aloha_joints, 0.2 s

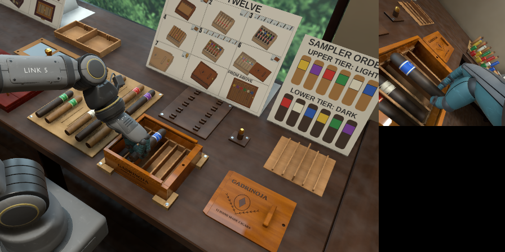R joints 34 -29 29 140 -26 63 95, 291 -100 65, 2 0 -100, -2 -100 0, 8, tips 13 25 104, 13 54 105, 6 38 52. Torso joints 448. Base. Camera -89 -425 656, 63 33 -71, 53 -85 8
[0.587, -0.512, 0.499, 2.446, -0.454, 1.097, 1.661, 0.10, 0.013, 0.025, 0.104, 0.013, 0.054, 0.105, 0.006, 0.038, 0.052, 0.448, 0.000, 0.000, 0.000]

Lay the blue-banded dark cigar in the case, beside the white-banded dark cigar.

[0.602, -0.470, 0.538, 2.507, -0.484, 1.013, 1.737, 0.00, 0.015, 0.035, 0.101, 0.015, 0.044, 0.102, 0.006, 0.038, 0.052, 0.448, 0.000, 0.000, 0.000]
